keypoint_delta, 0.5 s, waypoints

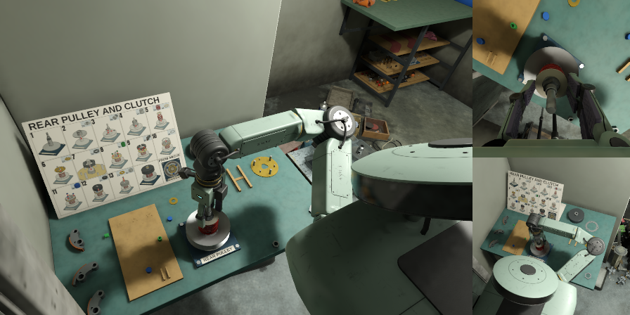R -26 731 506, 0 100 0, 47 0 88, 57. Base. Camera 1699, 5 71 71, 100 -7 0

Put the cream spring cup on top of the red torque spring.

R501501500494499490506499511
